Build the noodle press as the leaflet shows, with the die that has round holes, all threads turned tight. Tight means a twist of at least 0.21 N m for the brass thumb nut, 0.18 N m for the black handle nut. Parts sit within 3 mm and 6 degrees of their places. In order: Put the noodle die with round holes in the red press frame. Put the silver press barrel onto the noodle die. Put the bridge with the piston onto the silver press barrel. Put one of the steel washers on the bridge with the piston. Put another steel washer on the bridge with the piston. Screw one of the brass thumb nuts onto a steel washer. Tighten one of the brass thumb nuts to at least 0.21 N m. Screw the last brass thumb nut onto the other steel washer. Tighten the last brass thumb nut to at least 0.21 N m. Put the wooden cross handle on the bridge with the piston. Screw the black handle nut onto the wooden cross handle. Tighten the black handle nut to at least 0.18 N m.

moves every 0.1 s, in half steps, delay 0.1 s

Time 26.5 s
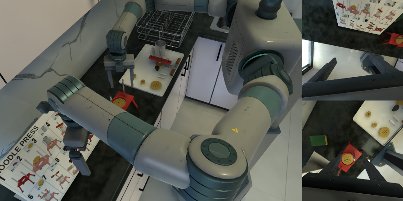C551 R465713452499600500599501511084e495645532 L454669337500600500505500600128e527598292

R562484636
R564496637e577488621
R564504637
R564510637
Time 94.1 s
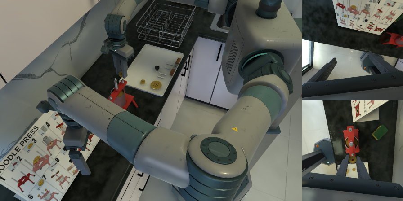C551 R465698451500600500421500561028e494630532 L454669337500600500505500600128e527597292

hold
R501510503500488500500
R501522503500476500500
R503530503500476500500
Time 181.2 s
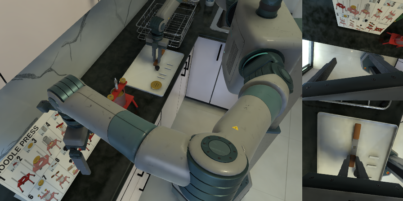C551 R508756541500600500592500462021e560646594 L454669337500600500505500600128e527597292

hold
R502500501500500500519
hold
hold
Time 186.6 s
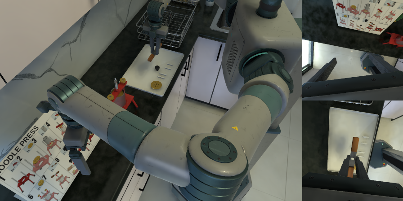C551 R505721520500600500592500461022e551640591 L454669337500600500505500600128e527597292

hold
hold
hold
hold
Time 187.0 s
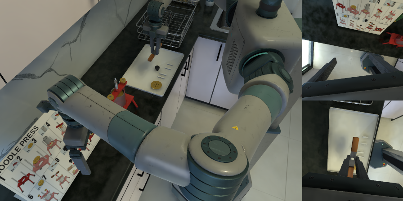C551 R505722521500600500592500461022e551643591 L454669337500600500505500600128e527597292

R492476460
R480456421
R469440387
R465438376
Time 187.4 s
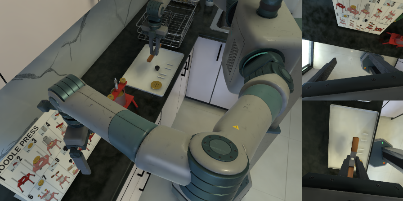C551 R502716511500600500592500461022e542643586 L454669338500600500505500600128e527597292

R464438372
R464442372
R464444374e381478399
R462446373
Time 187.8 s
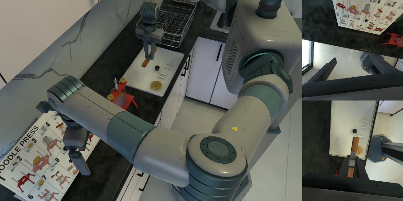C551 R497708493500600500592500461022e526642575 L454669337500600500505500600128e526597292

R460448372
R458450372500502500500
R456454373
R451456373
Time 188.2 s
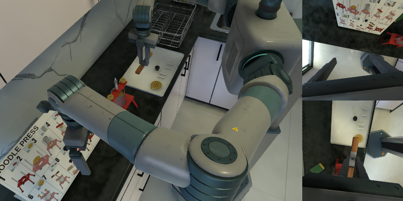C551 R489699469501600501592500460022e505636552 L454669337500600500505500600128e527598292

R448458376
R444462381
R440468397
R436474417
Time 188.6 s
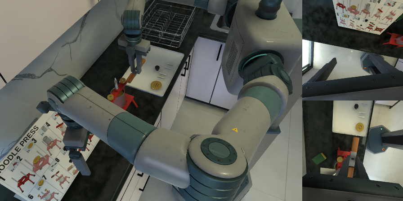C551 R480693449501600501592500460022e494633531 L454669337500600500505500600128e527598292

R436476445
R438476467
R439482480
R439488485
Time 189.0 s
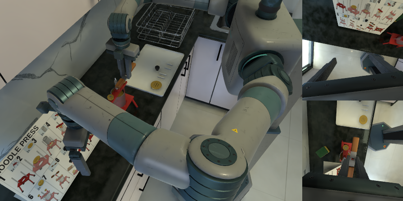C551 R469689441501600501592500460022e491631522 L454669337500600500505500600128e527598292

R443494486
R451496487
R469498492
hold
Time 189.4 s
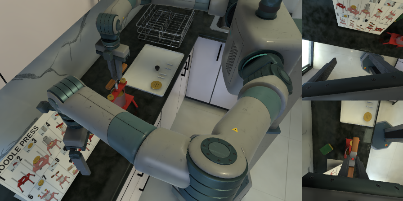C551 R460689438501600501592500460022e490630517 L454669337500600500505500600128e527598292

R497498501
hold
hold
hold
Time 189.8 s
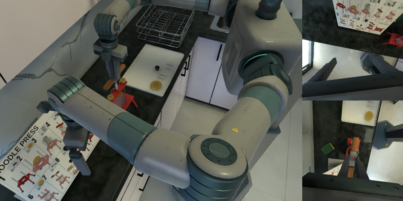C551 R459689438500600501592500460022e490630517 L454669337500600500505500600128e527598292

hold
hold
R505498504
hold
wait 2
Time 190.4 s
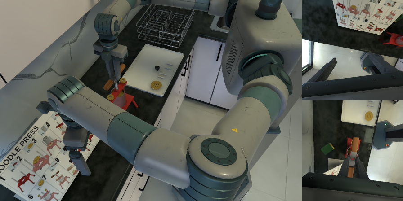C551 R460689438500600501592500460022e490630517 L454669337500600500505500600128e527598292

hold
R501502503497502501500
R502508501
R503514503
R504516501500502500500
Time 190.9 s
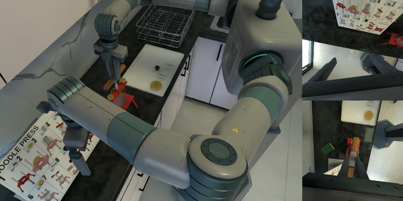C551 R459690438500600500591500459022e490631518 L454669337500600500505500600128e527598292

R503516503
R504516501
R504516501
R504516501
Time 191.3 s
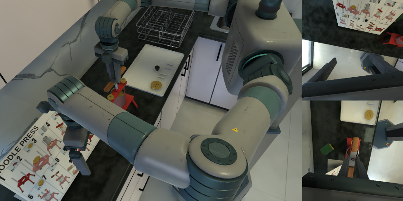C551 R460693438500600500591500458022e490632518 L454669337500600500505500600128e527598292

hold
R503506503
hold
hold
R503502503500500500533
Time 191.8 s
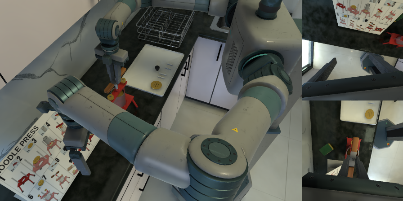C551 R460695438500600500591500458022e490634518 L454669337500600500505500600128e527598292

hold
hold
hold
hold
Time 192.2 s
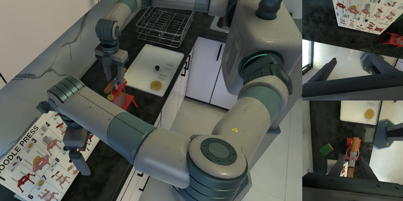C551 R460695438500600500591500458055e490634518 L454669337500600500505500600128e527598292

hold
R512496520
R522494543
R538490579
R551490606e535496602
R560494625498498499500e546496617
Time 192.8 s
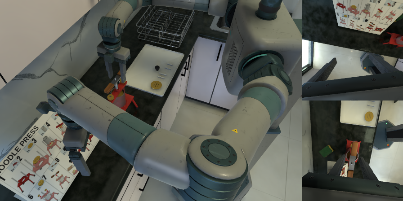C551 R463694446500600500591500458055e493634528 L454669337500600500505500600128e527598292

R564500631498496499500
R567518630501486498500
R569534626501474498500
R568550621501460498500
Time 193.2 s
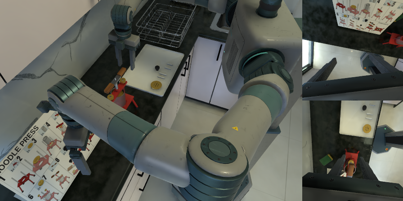C551 R473695467499600499593500462055e503635549 L454669337500600500505500600128e527597292

R570562618501448498500
R569572613501440498500
R569578609502434501500
R568582606502430501500
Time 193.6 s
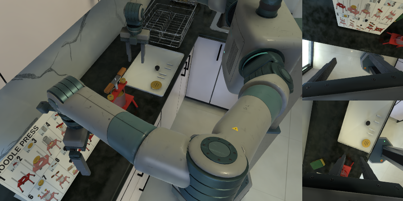C551 R482704483500600500599500486055e513639563 L454669337500600500505500600128e527597292

R567586602502426501500
R566590599501424498500
R565592597501422498500e595522565
R566596595501420498500e596518562
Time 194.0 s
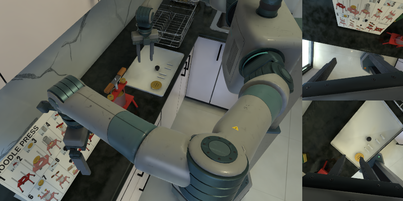C551 R494720502500600500595500532055e534646580 L454669337500600500505500600128e527597292

R565598592500420500500e595514555
R562598587500420500500
R556594580502426501500
R544582563502440501500
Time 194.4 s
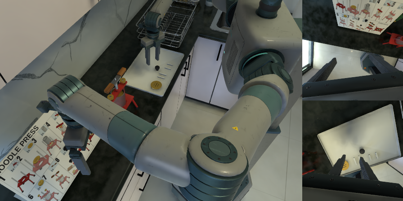C551 R504737518500600500571500570055e549649589 L454669337500600500505500600128e527597292

R532564545502456501500
R518538524
R509518510500488500500
hold
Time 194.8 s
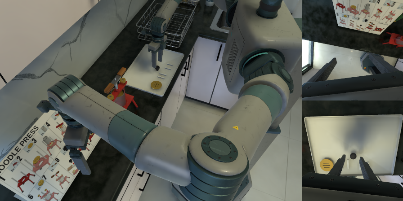C551 R509747525500600500552500585055e554650591 L454669337500600500505500600128e526597292

hold
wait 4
R501498498
hold
hold
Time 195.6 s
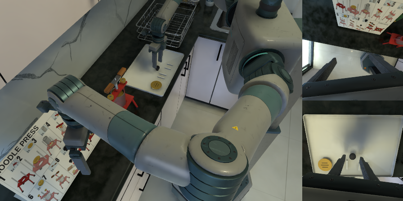C551 R509747525500600500551500586055e554650591 L454669337500600500505500600128e527597292

hold
R503512499500500500488
R504526500
R504542500
R503550499
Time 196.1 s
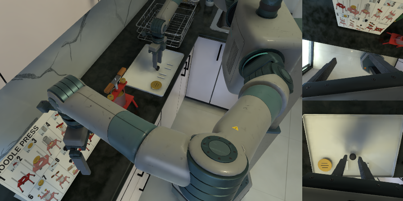C551 R509749525500600500551500586043e554651590 L454669337500600500505500600128e527597292

R500548500
R502538501
R502522501
hold
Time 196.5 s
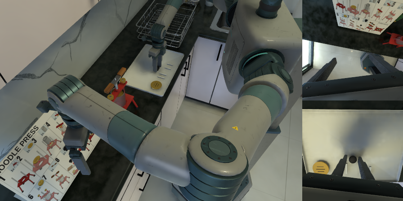C551 R509757525500600500551500586043e552655589 L454669337500600500505500600128e527597292

hold
hold
R502498501500500500496
hold
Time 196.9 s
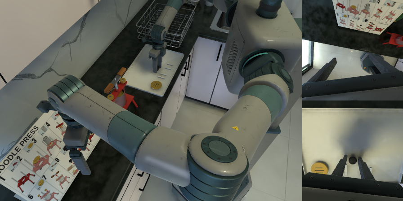C551 R509758525500600500551500586043e552655589 L454669337500600500505500600128e527597292

R502498501500500500496
hold
R503498499500500500496
hold
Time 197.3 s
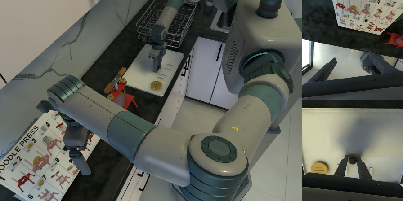C551 R509758525500600500551500586031e552655589 L454669337500600500505500600128e527597292

R503500499500500500496
hold
R502500501500500500496
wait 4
Re504510500
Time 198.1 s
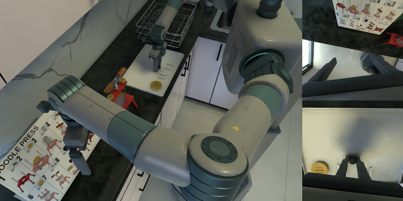C551 R509758525500600500551500586028e552655589 L454669337500600500505500600128e527597292

Re513524499
Re518532498
Re520534499
Re520532499
